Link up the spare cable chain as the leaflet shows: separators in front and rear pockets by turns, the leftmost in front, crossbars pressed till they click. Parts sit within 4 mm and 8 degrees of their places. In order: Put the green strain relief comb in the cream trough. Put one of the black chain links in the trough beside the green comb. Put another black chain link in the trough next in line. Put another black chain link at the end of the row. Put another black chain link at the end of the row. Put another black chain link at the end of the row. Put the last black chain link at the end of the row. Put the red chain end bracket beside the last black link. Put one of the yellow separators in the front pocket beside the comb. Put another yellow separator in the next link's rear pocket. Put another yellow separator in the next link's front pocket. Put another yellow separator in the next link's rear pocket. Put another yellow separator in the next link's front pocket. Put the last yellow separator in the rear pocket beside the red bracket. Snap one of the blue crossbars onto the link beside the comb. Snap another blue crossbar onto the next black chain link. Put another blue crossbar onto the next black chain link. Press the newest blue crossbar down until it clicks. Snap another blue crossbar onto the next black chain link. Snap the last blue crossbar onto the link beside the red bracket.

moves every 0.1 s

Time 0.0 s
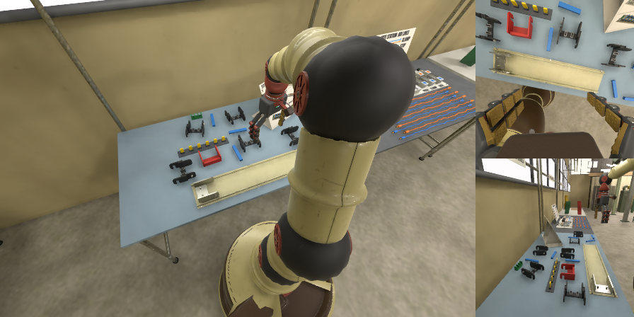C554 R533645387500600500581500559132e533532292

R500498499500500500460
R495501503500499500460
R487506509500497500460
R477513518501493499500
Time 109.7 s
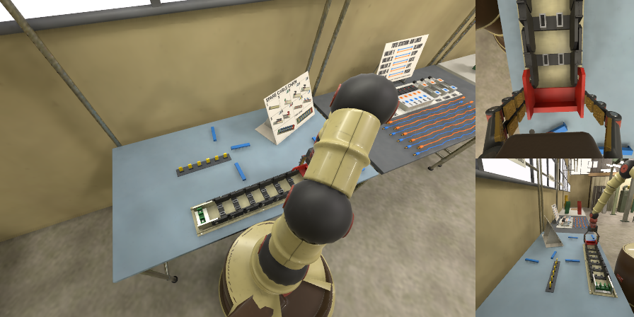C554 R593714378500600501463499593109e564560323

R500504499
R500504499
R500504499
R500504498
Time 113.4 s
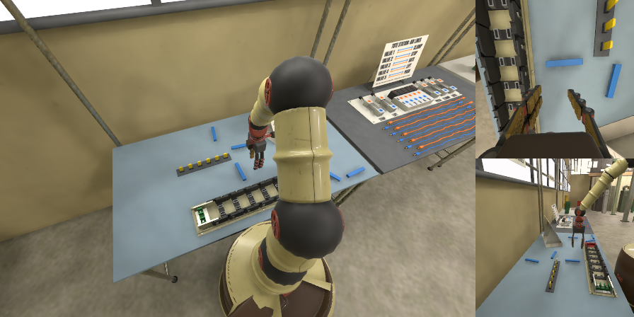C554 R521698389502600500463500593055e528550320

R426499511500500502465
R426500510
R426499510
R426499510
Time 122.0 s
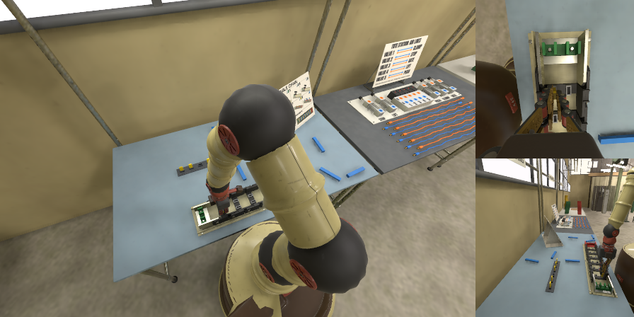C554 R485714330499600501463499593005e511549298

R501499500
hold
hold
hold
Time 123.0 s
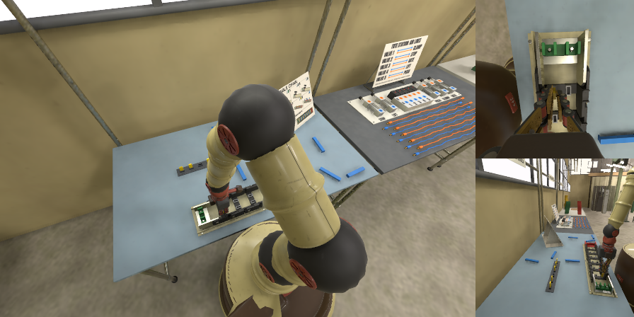C554 R485715330500600501463499593010e511549298

R502499499
hold
R502494499
R501482500
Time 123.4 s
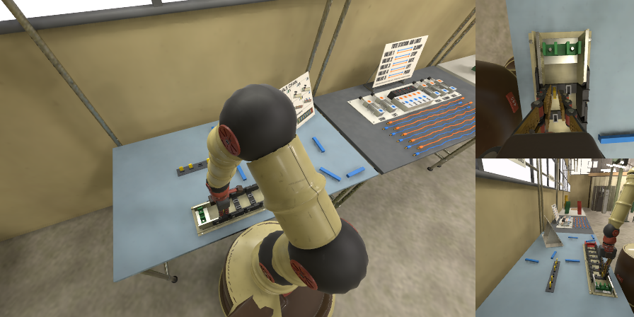C554 R485713330499600501463499593015e511548298

R495472506500500500505
R480469521
R465475537
R453485549
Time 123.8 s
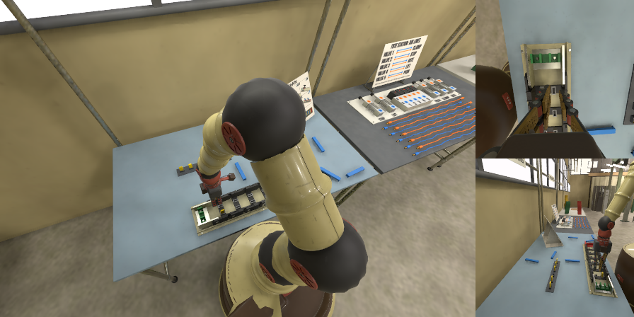C553 R475703340499600501463499593020e512545296

R449494553
R448498554
R449498553
R450498552500500501500
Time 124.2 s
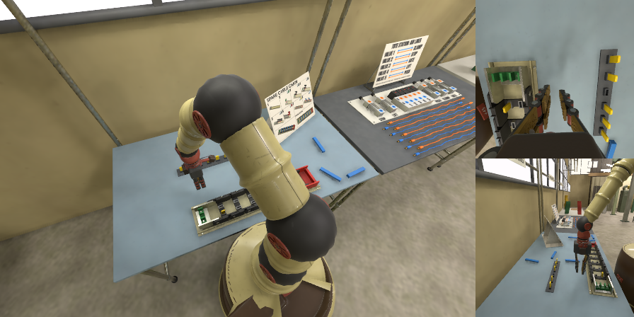C554 R454702360500600500463500593020e500551308

R449498553
R449499553
R451501551
R458502544
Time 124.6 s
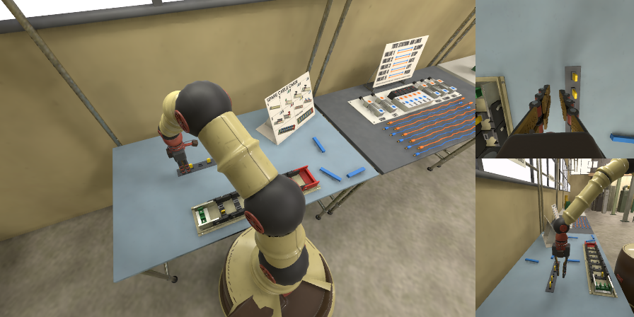C554 R434703381501600499463501593020e488562321

R466504535
R477506524501500501500
R487507514
R495504506
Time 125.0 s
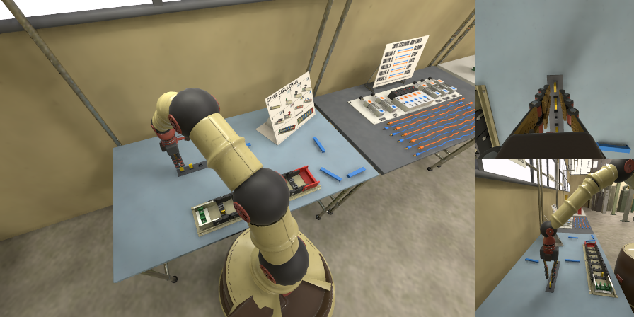C554 R425706390501600499463501593020e481571328

hold
hold
hold
hold
hold
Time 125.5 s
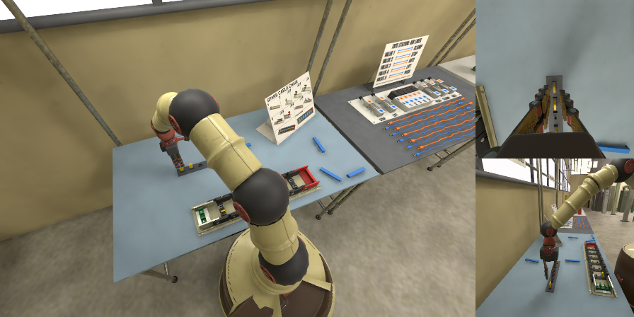C554 R425706390500600500463500593020e481571329

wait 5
R502498500
hold
hold
hold
R501498499
hold
hold
hold
R501509499
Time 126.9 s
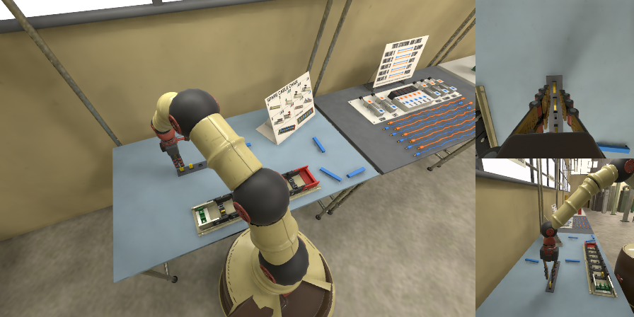C554 R425706390500600500463500593020e481571329

R501519499
R501524498
R500519500
R501509500
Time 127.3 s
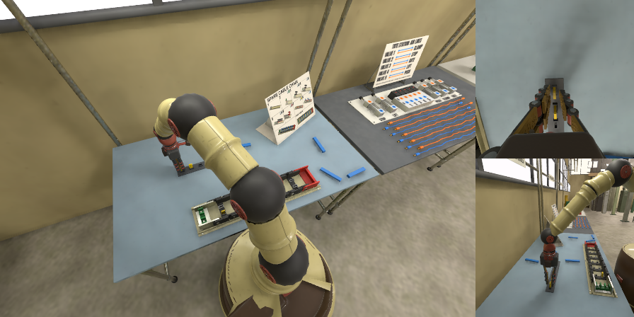C554 R425714390500600500463500593020e479576331

hold
R502498500
R502498500500500500480
R501499500
